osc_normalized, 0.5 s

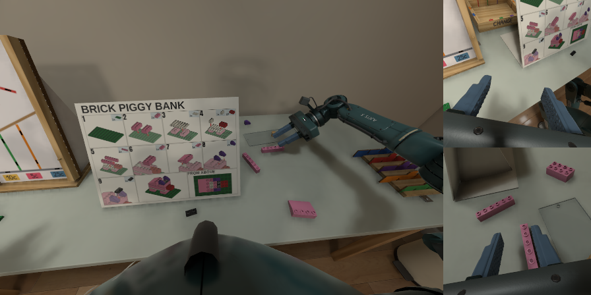R 528 -265 73, -3 80 -60, 100 4 0, 41. L 229 471 223, 59 -49 -64, -64 -76 -1, 73. Base. Head -5 43. Camera 112 -7 439, 73 -6 -68, -9 -100 0

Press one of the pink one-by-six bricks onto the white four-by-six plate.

[0.046, -0.058, -0.071, -0.003, 0.007, 0.037, 0.25, 0.000, 0.000, 0.000, 0.000, 0.000, 0.000, -0.33, 0.000, 0.000, 0.000, 0.000, 0.000]
